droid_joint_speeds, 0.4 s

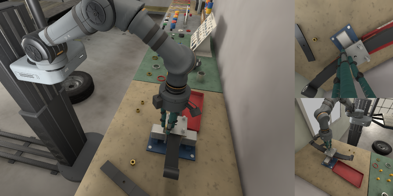R joints 39 -34 54 71 -18 64 150, 641 -144 159, -1 0 -100, -13 99 0, 28. Torso joints 886. Base. Camera 633 -539 669, -14 72 -68, 98 21 2

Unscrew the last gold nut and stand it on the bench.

[0.05, -0.06, 0.01, -0.03, 0.00, 0.01, 0.32, 0.89, 0.000, 0.000, 0.000, 0.000]
